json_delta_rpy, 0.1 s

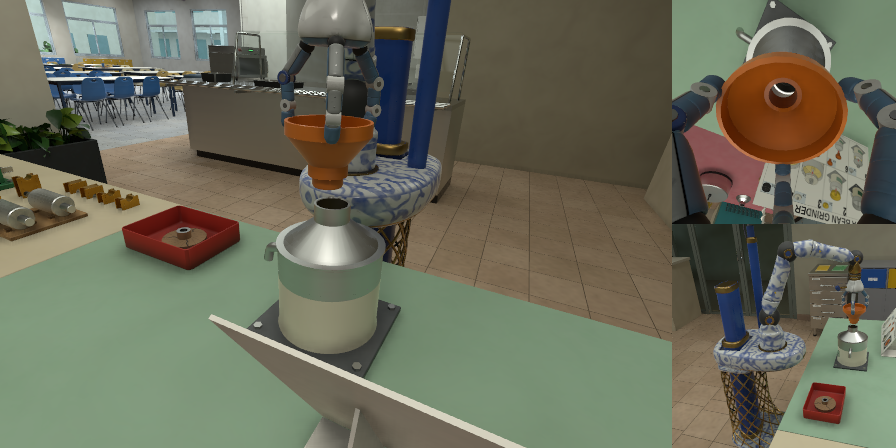R 474 156 327, 2 -1 -100, 0 100 -1, 109, tips 0 -65 147, 53 30 147, -54 30 147. Base. Camera 893 372 400, -82 -39 -42, -45 89 4

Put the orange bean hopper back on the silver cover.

{"arm": {"position": {"x": -0.2, "y": 0.8, "z": -6.9}, "rotation": {"roll": 0.2, "pitch": 0.0, "yaw": 0.0}, "grip": 0.66}}
